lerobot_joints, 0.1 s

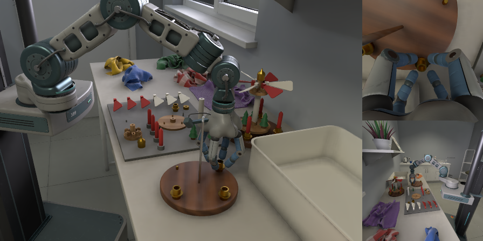R joints 41 -42 48 79 -1 52 -72, 658 -93 59, 1 1 -100, 26 96 1, 36, tips 0 -27 157, 27 0 158, 0 27 157, -27 0 157. Torso joints 582. Base. Camera 683 -854 563, -16 88 -45, 98 19 3
{"j1.pos": 40.8, "j2.pos": -42.1, "j3.pos": 47.8, "j4.pos": 79.2, "j5.pos": -1.0, "j6.pos": 52.3, "j7.pos": -72.5, "grip.pos": 22, "thumb_x.pos": 0.0, "thumb_y.pos": -27.2, "thumb_z.pos": 157.2, "index_x.pos": 27.2, "index_y.pos": 0.0, "index_z.pos": 157.6, "middle_x.pos": 0.0, "middle_y.pos": 27.5, "middle_z.pos": 157.4, "ring_x.pos": -27.0, "ring_y.pos": 0.0, "ring_z.pos": 157.2, "t1.pos": 582.3, "forward.pos": 0.0, "left.pos": 0.0, "turn_left.pos": 0.0}

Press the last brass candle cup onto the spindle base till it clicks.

{"j1.pos": 40.7, "j2.pos": -42.3, "j3.pos": 45.3, "j4.pos": 79.7, "j5.pos": -1.1, "j6.pos": 54.3, "j7.pos": -72.2, "grip.pos": 23, "thumb_x.pos": 0.0, "thumb_y.pos": -27.9, "thumb_z.pos": 157.3, "index_x.pos": 28.2, "index_y.pos": 0.0, "index_z.pos": 157.6, "middle_x.pos": 0.0, "middle_y.pos": 27.6, "middle_z.pos": 157.4, "ring_x.pos": -28.0, "ring_y.pos": 0.0, "ring_z.pos": 157.2, "t1.pos": 582.4, "forward.pos": 0.0, "left.pos": 0.0, "turn_left.pos": 0.0}
